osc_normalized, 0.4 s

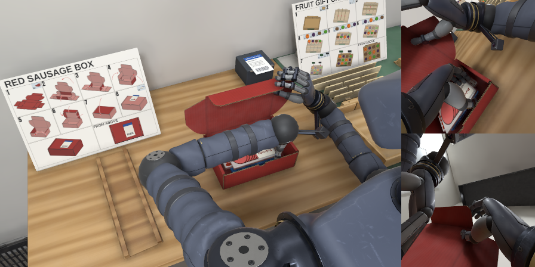R 564 -112 227, 44 88 20, -46 3 89, 44, tips 12 19 124, 21 78 125, 4 80 125, -13 80 122, -27 82 109. L 473 -87 65, 0 0 -100, -90 43 0, 50, tips 15 -14 125, 21 -79 126, 4 -79 125, -13 -80 122, -28 -82 109. Base. Camera -54 317 832, 65 -20 -74, -34 -94 -4

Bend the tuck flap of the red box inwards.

[0.045, 0.002, -0.136, 0.007, 0.072, 0.002, -0.16, 0.008, -0.019, 0.000, 0.000, 0.000, 0.000, 0.000, 0.000, 0.000, 0.000, 0.000, 0.000, 0.000, 0.000, 0.000, 0.000, 0.000, 0.000, 0.000, 0.000, 0.000, -0.11, 0.000, 0.000, 0.000, 0.000, 0.000, 0.000, 0.000, 0.000, 0.000, 0.000, 0.000, 0.000, 0.000, 0.000, 0.000, 0.000, 0.000, 0.000]
